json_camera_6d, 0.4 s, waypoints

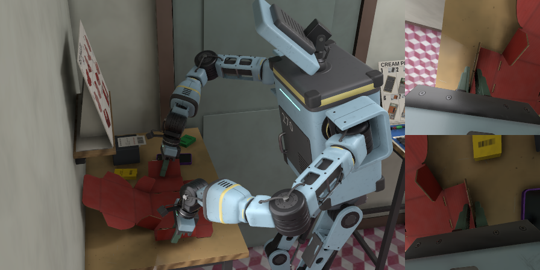R -157 145 1858, -27 92 28, -17 -34 93, 13. L -91 330 1535, -33 76 56, -17 -63 76, 14. Base. Camera 1089, 0 -87 -50
{"right": {"position": [-0.157, 0.145, 1.858], "rotation": [-0.947, -0.204, -0.249, -0.171, -0.337, 0.926], "gripper": 0.013}, "left": {"position": [-0.091, 0.330, 1.535], "rotation": [-0.929, -0.156, -0.336, -0.168, -0.630, 0.758], "gripper": 0.014}, "base": [0.000, 0.000, 0.000]}

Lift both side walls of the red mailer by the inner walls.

{"right": {"position": [-0.158, 0.146, 1.858], "rotation": [-0.947, -0.201, -0.250, -0.171, -0.342, 0.924], "gripper": 0.006}, "left": {"position": [-0.091, 0.330, 1.536], "rotation": [-0.927, -0.152, -0.342, -0.174, -0.634, 0.754], "gripper": 0.007}, "base": [0.000, 0.000, 0.000]}
